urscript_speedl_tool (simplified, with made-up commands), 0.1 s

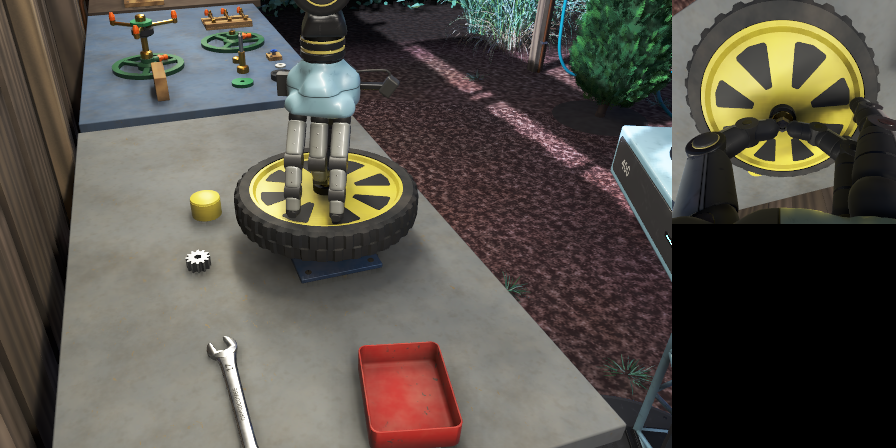R -16 426 798, 1 100 0, -15 0 -99, 10, tips 0 -19 158, 30 95 177, 0 14 160, -30 94 176. Camera 563, 0 54 84, 100 0 0

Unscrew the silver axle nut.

speedl(in_tool([0.004, 0.005, -0.001, -0.03, 0.01, -1.82]), a=5)
rq_move(255)
set_thumb([0.000, 0.000, 0.000])
set_index([0.000, 0.000, 0.000])
set_middle([0.000, 0.000, 0.000])
set_ring([0.000, 0.000, 0.000])
